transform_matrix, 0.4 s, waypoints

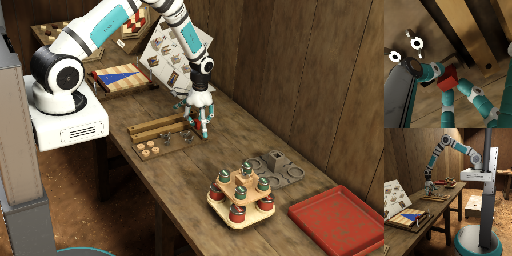R 595 120 856, 0 0 -100, 100 5 0, 26, tips 0 -21 147, 113 -37 129, 12 17 147, -13 17 146, -112 -36 130. Base. Camera -169 -1157 1827, 42 72 -56, 88 -47 5
matrix: -0.045 0.999 0.001 0.595 0.999 0.045 -0.004 0.120 -0.004 0.001 -1.000 0.856; gripper: 0.026; thumb: 0.000 -0.021 0.147; index: 0.113 -0.037 0.129; middle: 0.012 0.017 0.147; ring: -0.013 0.017 0.146; little: -0.112 -0.036 0.130
base: 0.000 0.000 0.000

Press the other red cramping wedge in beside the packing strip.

matrix: -0.045 0.999 0.003 0.595 0.999 0.045 -0.003 0.120 -0.003 0.003 -1.000 0.855; gripper: 0.022; thumb: 0.000 -0.018 0.147; index: 0.114 -0.037 0.128; middle: 0.010 0.014 0.147; ring: -0.011 0.014 0.146; little: -0.113 -0.036 0.129
